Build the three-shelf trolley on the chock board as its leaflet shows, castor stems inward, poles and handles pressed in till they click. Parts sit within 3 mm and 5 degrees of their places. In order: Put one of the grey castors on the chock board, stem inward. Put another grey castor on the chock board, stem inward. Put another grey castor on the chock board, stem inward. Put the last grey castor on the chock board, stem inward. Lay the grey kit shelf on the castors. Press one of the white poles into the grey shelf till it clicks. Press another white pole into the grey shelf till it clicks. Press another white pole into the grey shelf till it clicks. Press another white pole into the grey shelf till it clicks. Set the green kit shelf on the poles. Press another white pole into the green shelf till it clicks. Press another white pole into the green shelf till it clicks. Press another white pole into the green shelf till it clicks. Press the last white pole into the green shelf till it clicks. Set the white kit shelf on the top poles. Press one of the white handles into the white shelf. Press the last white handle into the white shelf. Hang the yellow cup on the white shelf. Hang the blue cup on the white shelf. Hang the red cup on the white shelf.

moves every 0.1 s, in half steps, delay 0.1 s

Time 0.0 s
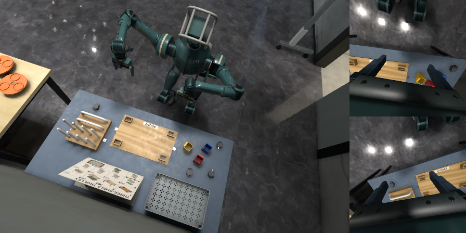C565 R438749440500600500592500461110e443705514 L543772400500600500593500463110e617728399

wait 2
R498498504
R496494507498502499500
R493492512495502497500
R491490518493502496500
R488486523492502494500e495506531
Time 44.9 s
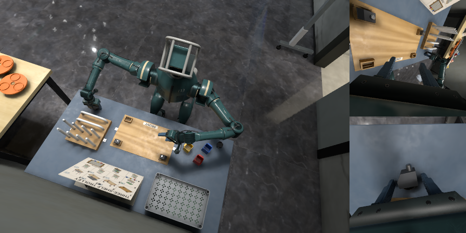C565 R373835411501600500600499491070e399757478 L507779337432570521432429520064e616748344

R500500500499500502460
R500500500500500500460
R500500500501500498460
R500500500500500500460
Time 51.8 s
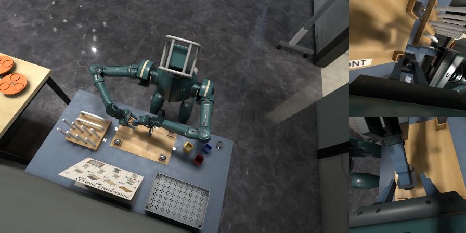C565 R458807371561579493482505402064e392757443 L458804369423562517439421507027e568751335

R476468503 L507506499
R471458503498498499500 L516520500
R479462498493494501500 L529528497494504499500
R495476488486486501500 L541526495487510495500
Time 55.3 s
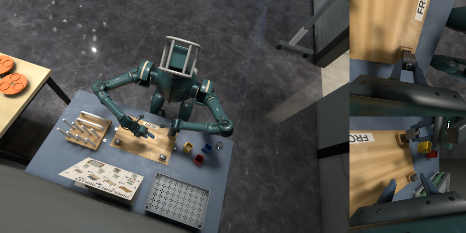C565 R486800343567571479568430479064e400762411 L525817360496599514529487595027e594732340

L500528500
L500514500
hold
L500500500
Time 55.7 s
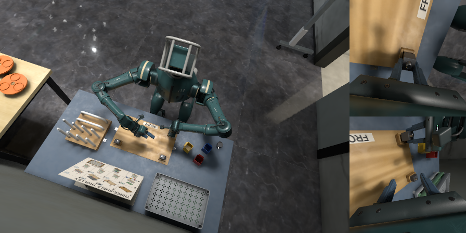C565 R487800343567571479568430479064e400762411 L525820360496599514529488595027e593733339

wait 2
L500504500
L500508500
L500510500
L500508500
L502506496
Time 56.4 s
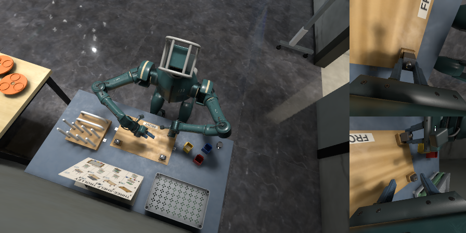C565 R487800343567571479568430479064e400762411 L525822360496599514529488595027e592734339

L505504491
L505508491498500499500
L501508498492500498500
L500508500488500498500
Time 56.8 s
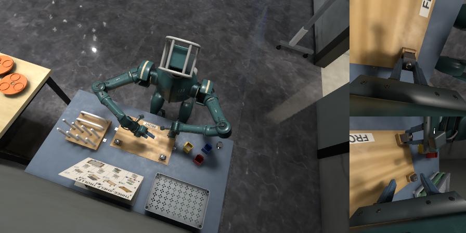C565 R487800343567571479568430479064e400762411 L526823359497599514529488595027e592734339

L500508500486500497500
L499508502487500495500
L499510502488500496500
L498510504492500498500
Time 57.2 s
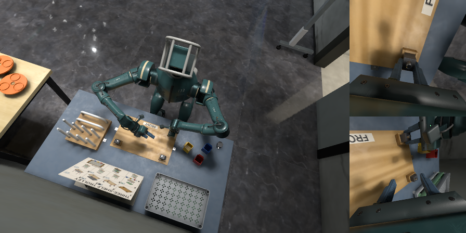C565 R486800343567571479568430479064e400762411 L526825359500600503529497596027e587732338

L498510504496500500500
hold
hold
L500500500500500500500
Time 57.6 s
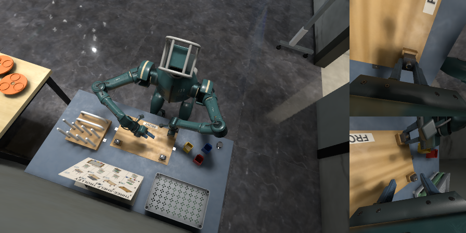C565 R486800343567571479568430479064e400762411 L525825359501600499528500596027e585731339

hold
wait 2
L500500500500500500538
hold
hold
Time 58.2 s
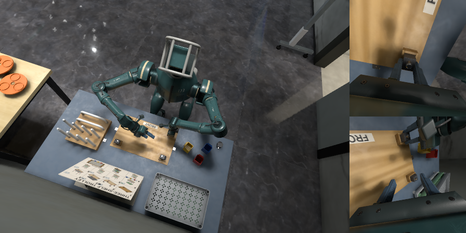C565 R486800343567571479568430479064e400762411 L525825359501600499528500596037e585731339

hold
hold
hold
hold
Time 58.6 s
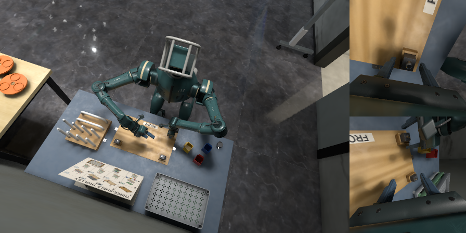C565 R486800343567571479568430479064e400762411 L525825359501600499528500596065e585731339

L499494502502500501500
L499482502
L502466501
L503454499
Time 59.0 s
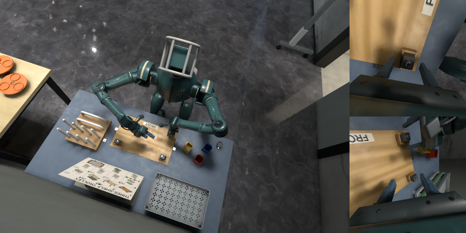C565 R486800343567571479568430479064e400762411 L525821360501600500528500596065e587730339

L517454493502492501500
L539462487504480500500
L569472478505466498500
L595478471506454497500e613498540
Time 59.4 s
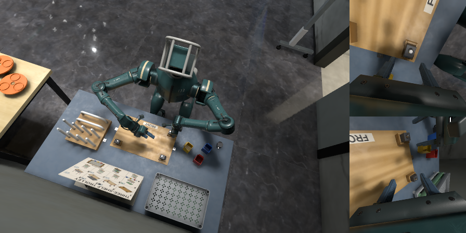C565 R486800343567571479568429479064e400762411 L534812357500600503515497599065e601727343

L609482470506446497500e630516553
L613484474505442496500e639548563
L619490477503440495500e637574575
L620494478500438496500e622580590
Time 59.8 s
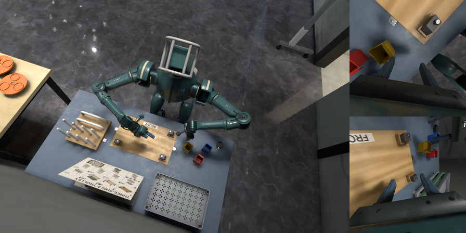C565 R486800343567571479568430479064e400762411 L558809352499600507472493596065e630736357

L622500479497438494500e605582601
L621506481497438494500
L621512481497438494500
L620518483494438494500
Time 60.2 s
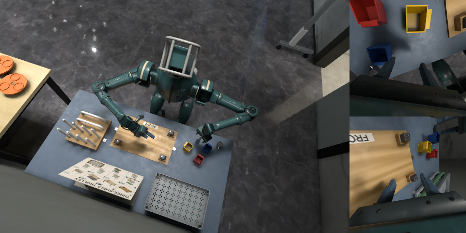C565 R487800343567571479568430479064e400762411 L584810348499600505432495574065e650754381

L619524484494438494500
L620528487495438497500
L614530486495440497500e511538590
L604530487496446495500e505522571
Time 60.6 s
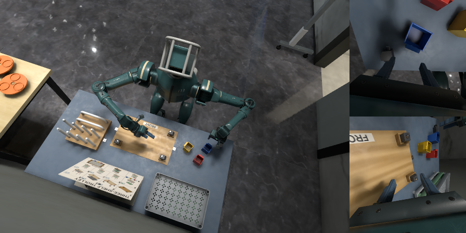C565 R487800343567571479568430479064e400762411 L609816345498600501407498536065e655768403

L583524490497458496500e501516548
L557516494499470497500
L531510496499484497500
L513504498
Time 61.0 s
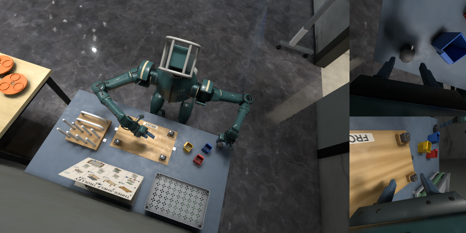C565 R487800343567571479568430479064e400762411 L622820344500600500401500514065e655770411

hold
hold
hold
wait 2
L498518504500504500505
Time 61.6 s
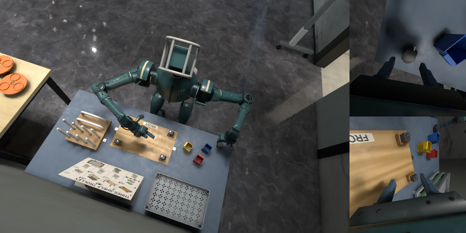C565 R487800343567571479568430479064e400762411 L622820344500600500401500513065e655770411

L497536505500508500500
L498548504
L499552502500504500500e499506502
L499546502e499508502
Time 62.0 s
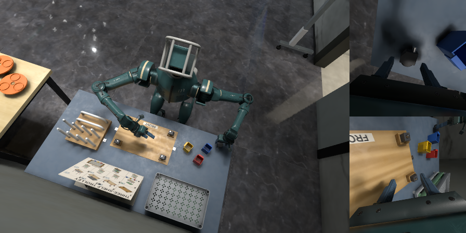C565 R486800343567571479568430479064e400762411 L622830345500600500402500518070e655770411

L500532500
L500516500
hold
hold
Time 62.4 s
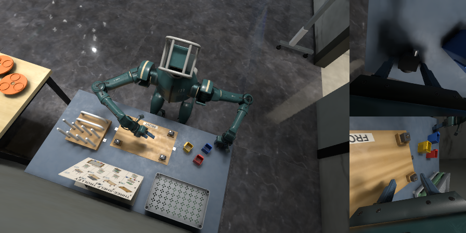C565 R487800343567571479568430479064e400762411 L622834345500600500402500518070e655770411

hold
L500500500500500500460
L500500500500500500460
L500500500500500500460
L500500500500500500460
L500500500500500500460
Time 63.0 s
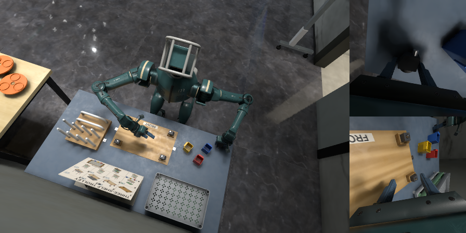C565 R487800343567571479568430479064e400762411 L622834345500600500402500518047e655770411

L500500500500500500460
L500500500500500500490
L500500500500500500490
L500500500500500500490
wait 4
L500488500
L500476500
